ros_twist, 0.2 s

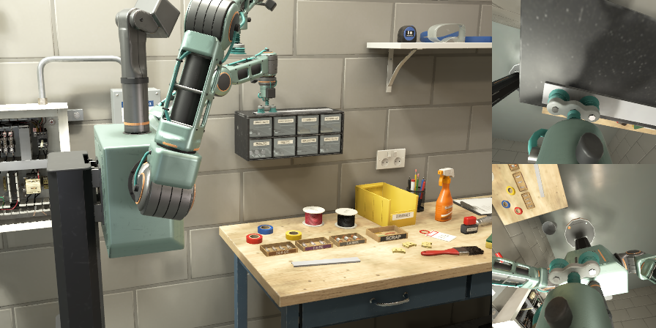R 315 27 1607, 0 0 -100, 0 -100 0, 40. L 607 568 1373, 1 1 -100, 100 0 1, 0. Camera -116 -1303 1641, 32 92 -23, 95 -32 0

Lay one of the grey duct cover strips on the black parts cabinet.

right_twist: {linear: {x: 0.001, y: 0.002, z: 0.000}, angular: {x: 0.00, y: 0.00, z: 0.00}}
right_gripper: {position: 0.040}
left_twist: {linear: {x: 0.001, y: 0.002, z: -0.001}, angular: {x: 0.01, y: 0.02, z: 0.00}}
left_gripper: {position: 0.040}
